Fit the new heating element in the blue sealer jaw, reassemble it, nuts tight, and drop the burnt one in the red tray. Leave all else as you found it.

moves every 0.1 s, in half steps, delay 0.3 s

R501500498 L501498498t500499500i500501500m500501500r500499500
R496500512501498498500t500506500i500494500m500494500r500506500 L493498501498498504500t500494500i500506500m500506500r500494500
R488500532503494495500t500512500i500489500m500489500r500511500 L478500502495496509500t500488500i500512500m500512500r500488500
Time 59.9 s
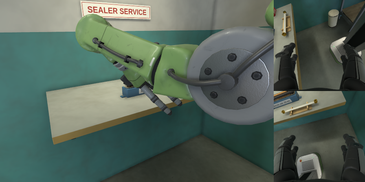C519 R646541399463577552591518538126t518426647i518574647m482574647r482426647e607509325 L518546361567569527520518404126t518574647i518426647m482426647r482574647e529515290

R476500558502488492500t500511500i500489500m500489500r500511500 L460498504490492515500t500489500i500512500m500512500r500488500
R468500582502482488500t500509499i500489499m500489499r500510499 L442498503486486522500t500491500i500511500m500511500r500489500
R461502595503480486500t500506500i500489500m500489500r500511500 L430498499483482527500t500494500i500511500m500511500r500489500
R458502597504480484500t500505500i500489500m500489500r500511500 L425500492483480532500t500495500i500511500m500511500r500489500
R449500593505476482500t500505500i500488500m500488500r500512500 L421498483482480534500t500495500i500511500m500511500r500489500
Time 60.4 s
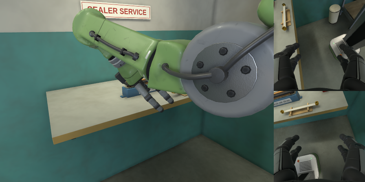C519 R643541406463577551589515542110t518437647i518563647m482563647r482437647e610511325 L513546362562574526522515404110t518563647i518437647m482437647r482563647e527514291

R437500584505474482500t500507500i500489500m500489500r500511500 L424498473484478535500t500493500i500510500m500510500r500490500
R424500571505472482500t500508500i500496500m500496500r500504500 L426500465486478535500t500492500i500504500m500504500r500496500
R412500555505470482500t500508500i500496500m500496500r500504500e508510540 L428500460487478534500t500491500i500504500m500504500r500496500
R402502536506468480500i500499500m500499500r500501500 L430500456488476535500t500498500i500501500m500501500r500499500
R395502519505468482500t500507500i500482498m500482498r500518498 L433500451488476535500t500493500i500518498m500518498r500482498e515506481
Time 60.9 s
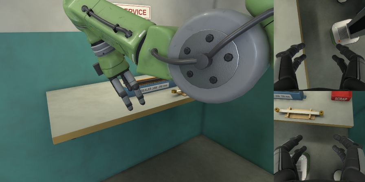C519 R628542433465582545578499563081t518448647i518545647m482545647r482454647e622514335 L490547358531593522538509408082t518552647i518454647m482454647r482546647e524511294

R391502506504470484500t500499500i500499500m500499500r500501500e495494509 L439500448491478534500t500501500i500501500m500501500r500499500e517508480
R391502497504470484500t500501500i500499500m500499500r500501500e494494503 L445500450495480531500t500497500i500498500m500498500r500502500e517514480
R393502493504468484500t500501500i500507501m500507501r500493501 L458502460496482525500
R393502493503468486500i500504500m500504500r500496500 L472500472497488519500
R392502490502468488500 L484500483497494510500i500499500m500499500
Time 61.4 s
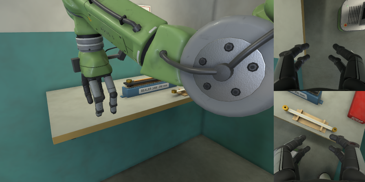C519 R601544440468587538556485582066t518455647i518537646m482537646r482463646e622514343 L471547346497599515553514416067t518545647i518462646m482462646r482538646e526513290

R392502486502468488500
R396502479503466486500 L501500498499498502500
R401502466503464486500
R406502450502464488500
R413502438501464489500
